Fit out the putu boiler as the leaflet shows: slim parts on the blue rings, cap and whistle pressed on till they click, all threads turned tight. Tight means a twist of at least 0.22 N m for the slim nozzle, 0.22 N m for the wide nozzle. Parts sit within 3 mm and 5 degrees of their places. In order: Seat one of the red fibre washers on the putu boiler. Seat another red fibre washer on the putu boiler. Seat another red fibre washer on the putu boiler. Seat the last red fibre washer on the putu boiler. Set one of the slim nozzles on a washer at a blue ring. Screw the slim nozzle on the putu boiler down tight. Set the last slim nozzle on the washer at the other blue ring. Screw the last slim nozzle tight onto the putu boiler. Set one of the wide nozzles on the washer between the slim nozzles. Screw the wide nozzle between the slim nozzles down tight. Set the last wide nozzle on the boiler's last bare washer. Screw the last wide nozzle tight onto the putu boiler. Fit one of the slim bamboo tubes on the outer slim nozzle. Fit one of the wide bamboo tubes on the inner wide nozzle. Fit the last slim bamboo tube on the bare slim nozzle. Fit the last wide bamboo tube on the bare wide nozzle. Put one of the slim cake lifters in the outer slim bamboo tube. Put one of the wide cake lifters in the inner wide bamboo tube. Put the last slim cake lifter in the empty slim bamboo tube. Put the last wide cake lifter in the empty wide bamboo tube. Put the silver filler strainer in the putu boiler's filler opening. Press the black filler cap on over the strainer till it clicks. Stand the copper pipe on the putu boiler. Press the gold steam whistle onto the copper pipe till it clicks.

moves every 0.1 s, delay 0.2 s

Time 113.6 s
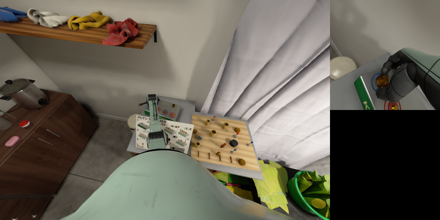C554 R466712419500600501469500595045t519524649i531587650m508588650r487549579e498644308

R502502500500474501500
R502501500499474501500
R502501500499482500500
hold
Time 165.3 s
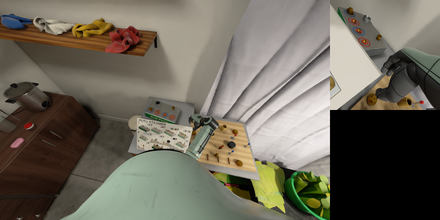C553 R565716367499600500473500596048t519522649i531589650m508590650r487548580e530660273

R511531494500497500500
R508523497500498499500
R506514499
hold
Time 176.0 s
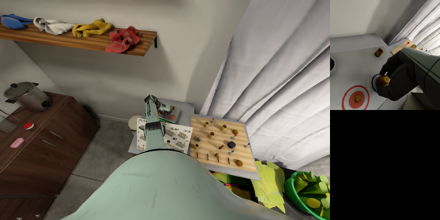C553 R502721405501600501598499519031t518530649i531578650m507581650r487552567e493637315

R500502499500493501500t500499500
R501502499500487500500t500499500i500501500m500501500
R501502499500479500500t500497500i500502500m500502500
R501501499500473500500t500493500i500508500m500506500r500499503
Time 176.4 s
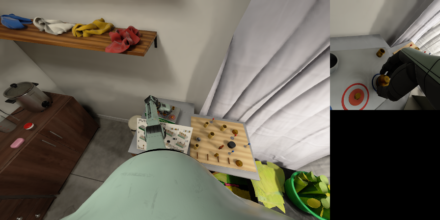C554 R501721405500600501595499530034t519528649i531580651m507582650r487552567e494642310

R501501499500470500500t501494500i499510499m501507500r500498507
R502502500500469500500t501498500i499507499m501504500r500497508
R502502500500469501500i500502500r500498508
R502502500501470501500i500499500r500499505
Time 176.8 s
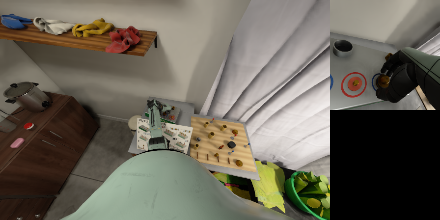C553 R501721405501600500577499564047t519522649i531588650m508588650r487550572e498650300

R502502500501472501500t500501500i500498500r500500504
R502501499500473501500
R502501500500473500500
R502502500500474500500
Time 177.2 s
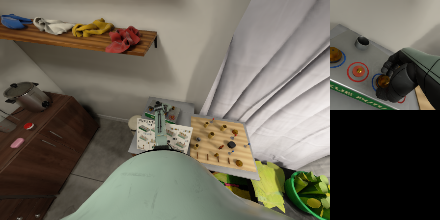C553 R501721405500600500536500593046t519524649i531588650m508589650r487548579e505656290

R501502501500475501500
R501502500500476501500
R502501500500476501500
R502501501500475501500
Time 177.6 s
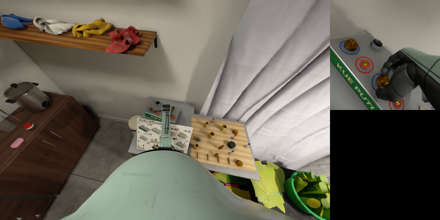C554 R501721405501600501497499600045t519524649i531588650m508589650r487548580e509656289

R502502501499475501500
R502502500499474501500
R502502501499473501500
R502502501499473501500
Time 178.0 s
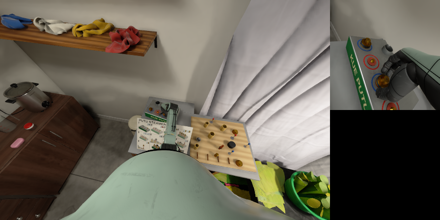C554 R502721405501600501459499591045t519524649i531588650m508589650r487548580e513653295

R502502500499471501500
R502502500499470501500
R502501501499476501500
R501501501499488501500
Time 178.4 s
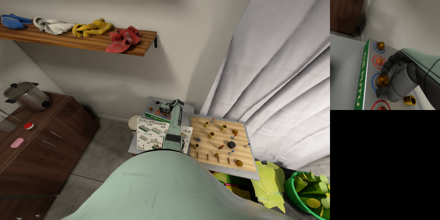C553 R502722405500600501424499565045t519524649i531588650m508589650r487548580e519644307

R501502501
hold
R502501501500500500500
hold
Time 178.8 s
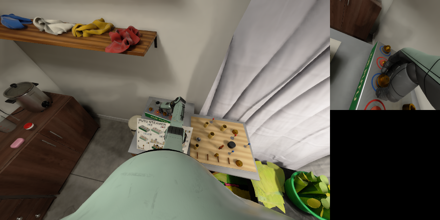C554 R502721404499600500417499556045t519524649i531588650m508589650r487548580e520641311

hold
R501503502500501500500t500503500i500497500m500496500
Rt500505500i500496500m500495500
R501502501499501500500i500496500m500495500
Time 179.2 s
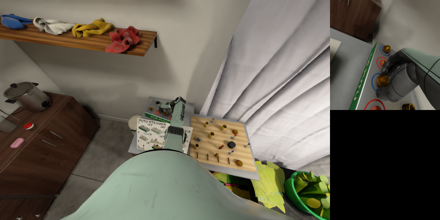C554 R502721404499600500418499557044t519524649i531587650m508588650r487548580e520641311

R502502501499502500500t500504500i500496500m500494500
R501502501500502500500t500504500i500496500m500494500
R501502501500503500500t500504500i500496500m500498500
R501503501500505500500t500499500i500495500m500500499
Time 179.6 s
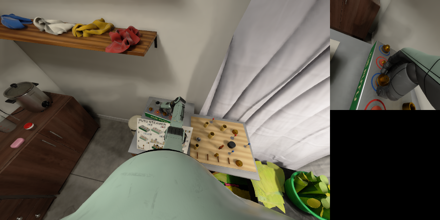C554 R502721405500600500419500559034t519529649i531582650m508582651r487548580e520641310

R501502501500509500500t501503499i500499500m500497499
R502502501500518500500t501509498i500498499m500493498r500500498
R502503501500527500500t501513498i499497499m500492498r500500496
R501502501500529500500t501512498i499495499
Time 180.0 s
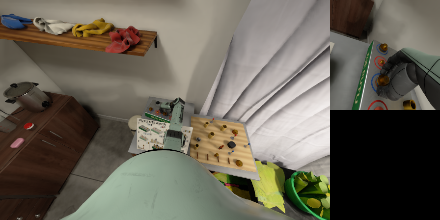C554 R502721405500600500430500571033t520529649i531581650m508581650r487549579e518646304

R501502500501527500500t501513497i499495499m499492498r500500496
R501502501501527500500t501515496i499493498m499491497r500500497
R501502501500526499500r500500497
R501502501500525499500m500491497r500501497
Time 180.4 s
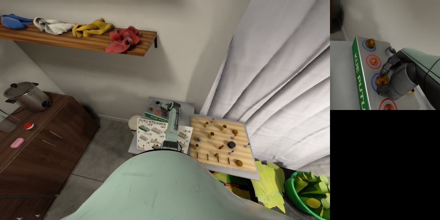C553 R502721405499600500462500592031t520531649i531581650m508581650r487549575e514653296

R501502501500525500500i499494499r500501497
R501502501500525500500
R501502501500525500500r500501497
R501502501500525500500
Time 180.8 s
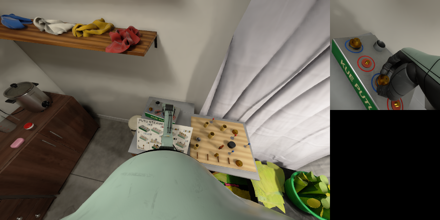C553 R502722405500600500500500600031t520530649i531580650m508581650r487550571e509656290

R501502501500525500500
R500502501499526500500r500501498
R500502501499527500500
R500502501500529499500
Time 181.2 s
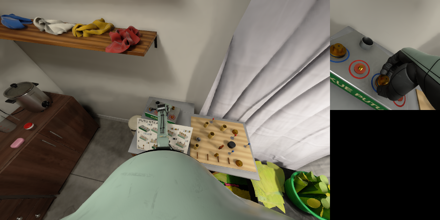C553 R502721405499600501543500590031t519530648i531580650m508580650r487551568e504656291

R500502501499530499500
R500503501499531500500
R500503501499530500500
R500502500499527500500
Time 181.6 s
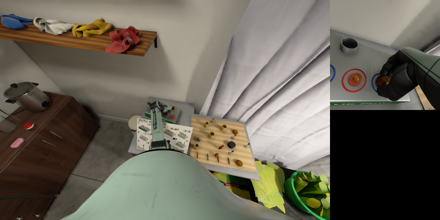C553 R502722405500600501575499566031t519530648i530579650m508580650r487551567e500652296

R500503501499525501500
R500503501499520501500
R500502500499510500500
R500502500499503500500
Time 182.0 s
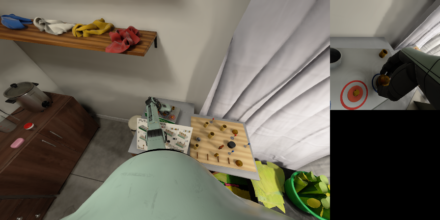C553 R502722405500600501596499528031t518530648i530579650m508581650r487551567e494641311

hold
hold
R500502500499499501500t502509498i500497499m500495498
R500502500499498501500t500501500i500499500m500499500
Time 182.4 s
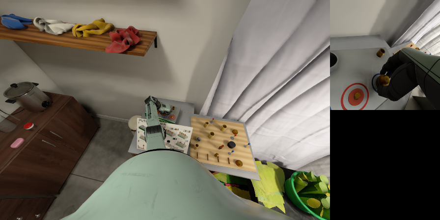C553 R502722405501600501597499525031t518530648i530579650m508581650r487551567e494640312

R500502500499498501500t500499500i500501500m500501500
R500502500499497501500
R501502500499493500500t500499500i500501500m500501500
R501502500500487500500t500499500i500501500
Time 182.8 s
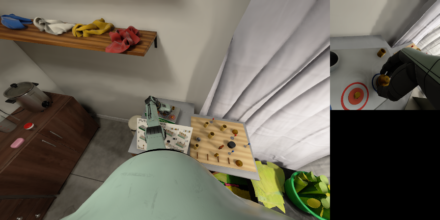C554 R501722405500600500596500529034t518529648i531581650m508583650r487551567e494641311

R501502499500479500500t500495500i500504500m500504500
R502502498500472500500t501494500i500507500m500507499r500498505
R502502499500469501500t501496500m500505499r500497508
R501501500500469501500t501499500r500498510
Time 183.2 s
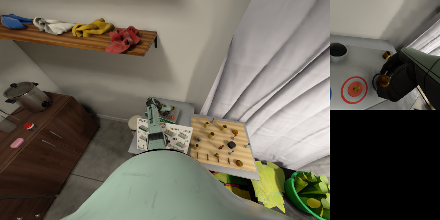C554 R502722405501600500583499556041t518525648i531584650m508586650r487551568e498649301

R501501500500471501500
R501502499500471501500m500499500r500500504
R502502500501472500500r500500502
R502502500501474500500r500500502
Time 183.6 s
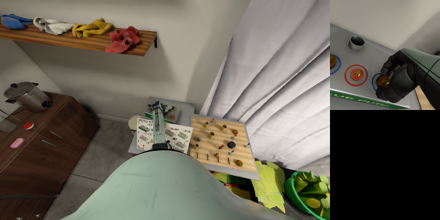C554 R501722405500600500548500588046t519524648i531588650m508589650r487549578e503655291

R502502500500475501500
R502501500500475501500
R502501500500474501500
R501502500499475501500
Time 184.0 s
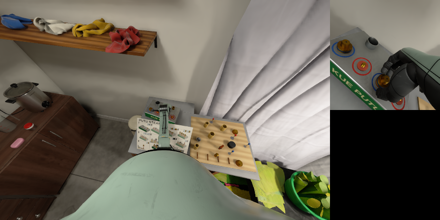C554 R502722405501600501511499599045t519524648i531588650m508588650r487549580e507657289

R501502501499475501500
R502502501500474501500
R502502501500474501500
R502501501499474501500
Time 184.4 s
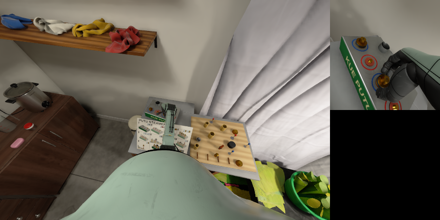C553 R502722405501600500476500597045t519524648i531588650m508588650r487549580e511655291

R502501500499473501500
R502502500499472501500
R501502501499471501500
R501502501499473501500
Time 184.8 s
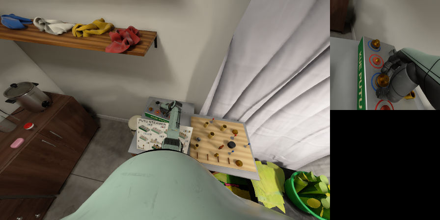C553 R502722405500600501435500576045t519524648i531588650m508588650r487549580e517648302

R501501501499483501500
hold
hold
hold
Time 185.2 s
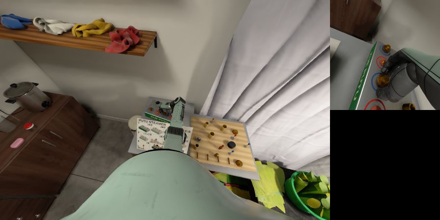C554 R502722404500600500417500556045t519524648i531588650m508588650r487549580e520641311

hold
Rt501503500i500496500m500497500
R501503502500501500500t501505500i500495500m500496500
Ri500495500m500496500
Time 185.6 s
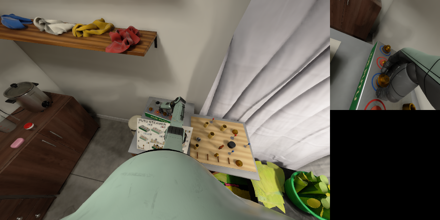C554 R502722404500600500418500557044t519524648i531587650m508587650r487549580e520641311

R501502501500501500500t500504500i500495500m500496500
R502502501500502500500t500503500i500495500m500496500
R502502501500503500500t500503500i500499500m500496500
R502502501499506500500t500502500i500498500m500499500
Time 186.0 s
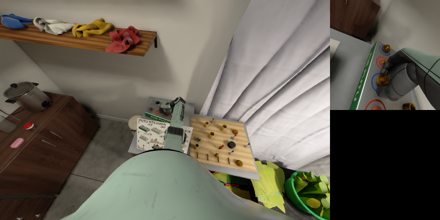C554 R502722405500600500419500558035t520529649i531582650m508583650r487549580e520641310

R502502501500510500500t501507499i499495499m500497499r500500497
R501502501500518500500t501512497i499492498m500495498r500500496
R501502500500526500500t501507499i499495499m500497499
R501502500500528500500t502508498i499494498r500500497
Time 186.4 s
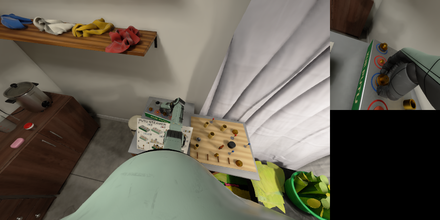C554 R502722405500600500430500572032t519530649i531582650m508581650r487549577e518646304

R500502501500527500500t502509498i499493498m500497499r500500497
R500502501501527500500t503511497i499492498m500495498r500500497
R501502500501526500500t503513497r500500497
R501502501500525499500r500501497
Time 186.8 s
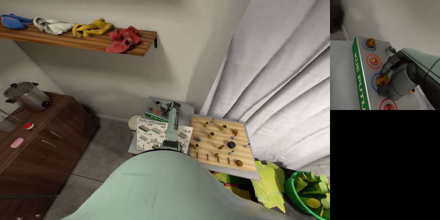C554 R502722405499600500467500594032t518530648i531581650m508581649r487549574e513654294

R500502501500525499500i498492498r500501497
R500502501500525500500t503513497r500501497
R500501501500525500500
R500501501500525499500t504513497r500501498
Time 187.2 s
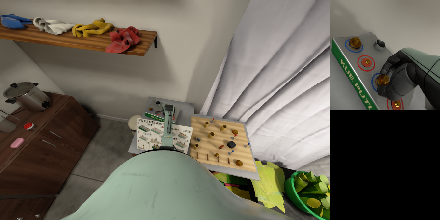C553 R502722405499600500505500600031t518531648i531581650m508581649r487550570e508656289

R500502501500525499500
R500502501500526500500
R500501501499527500500r500501499
R500502502499528499500
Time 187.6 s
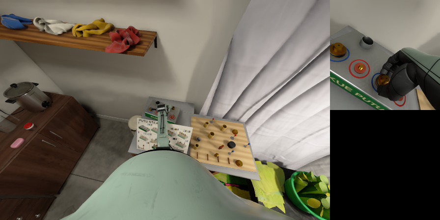C553 R502722405499600501539499592031t519531648i531581650m508581649r487551568e505656289

R500502502499530499500
R500501501499531500500
R500501502499530500500
R500502502499527499500
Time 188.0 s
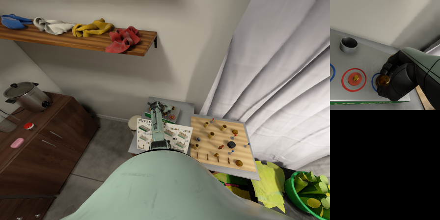C553 R502722405499600501579500561031t519531648i531581650m508580649r487551567e499651299

R500502502499525499500
R500501502499520500500
R500501501499510500500
Rt506513497
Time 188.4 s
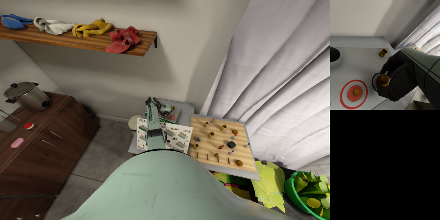C553 R502722405500600501595500531031t518531648i530581650m508581649r487551567e495643309

hold
hold
Rt503507499i500495499m500498500
R500501502499499500500t499501500i500499500m500499500
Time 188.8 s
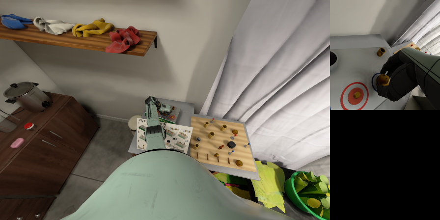C553 R502722405500600501597500526031t519531648i530581650m508581649r487551567e494640312

R500501502500498500500t499499500i500501500m500501500
R500501502500496500500
R500501501499492500500t501499500i500501500m500501500
R501501500499487500500i500501500m500501500
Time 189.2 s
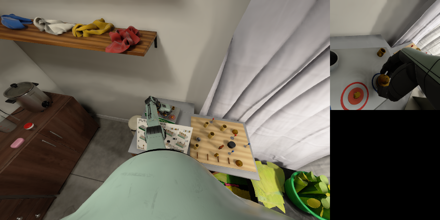C553 R502722405501600501596499528035t517529648i531583650m507582649r487551567e494641311

R501502500500479501500t501496500i500504500m500503500
R501502499500472501500t500496500m500504499
R501502498500469500500t500497500r500499501
R501501499500469500500i500502500m500502500r500498506
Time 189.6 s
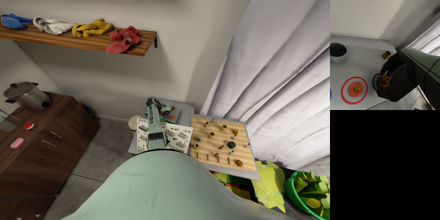C554 R502722405500600500583500556041t518526648i531586650m507585649r487551567e498649301

R502502500500470501500t501499500
R502502500500471501500m501501501r500500508
R502502500500472500500r500499507
R502502500500474500500
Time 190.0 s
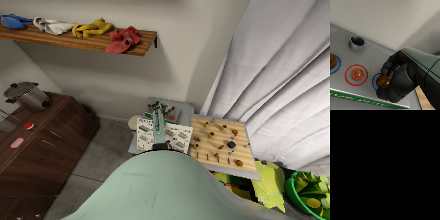C554 R501722405500600500549500587044t519525648i531588650m508588649r487550574e503655291

R502502500500474501500r500499503
R501502500500474501500
R502502500500475501500r500500501
R502502500500475501500
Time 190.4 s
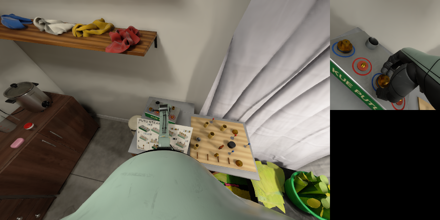C553 R501722405501600500510500599044t519524648i531588650m508588650r487549579e507656289

R502501500500475501500
R502502500499475501500
R502502500499474501500
R502502501499473501500
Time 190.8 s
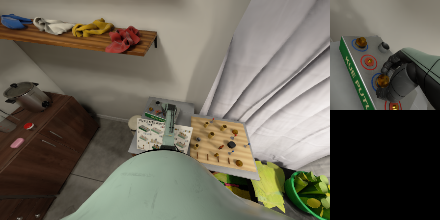C554 R502722405501600501477499597044t519524648i531588650m508588650r487549580e511655291

R501502501499473501500
R501502501500472501500
R502502501500471500500
R502501501499472500500
